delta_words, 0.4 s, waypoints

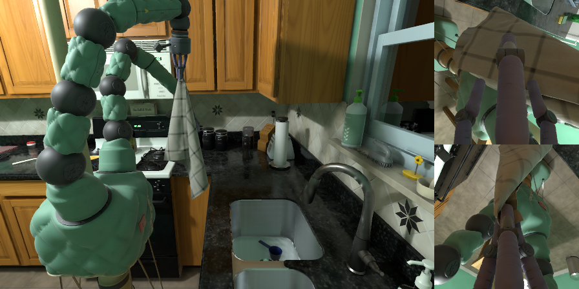R -152 16 989, -10 98 19, 94 15 -31, 4. L -137 281 1120, 24 68 -69, 66 -63 -40, 63. Camera 842, -1 30 95, 100 2 0

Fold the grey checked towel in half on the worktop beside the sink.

R right 0 close 4 L right 0
